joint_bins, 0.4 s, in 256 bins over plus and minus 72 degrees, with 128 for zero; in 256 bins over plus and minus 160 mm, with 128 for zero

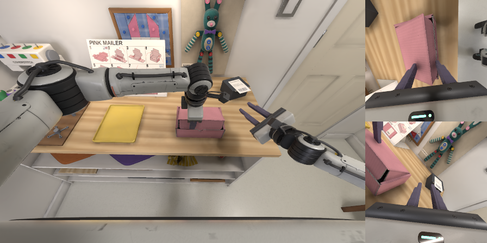R joints 10 69 -41 121 -17 -31 46, 542 -276 134, 92 22 -33, 38 -75 55, 31. L joints 84 5 -94 84 69 -82 -10, 506 -41 105, 28 0 -96, -96 2 -28, 64. Torso joints 390. Base. Head 0 52. Camera 145 0 552, 61 0 -79, 0 -100 0

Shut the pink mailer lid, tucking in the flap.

179 132 93 107 201 143 41 67 126 119 136 96 151 118 101 126 128 128 128 128 128 128
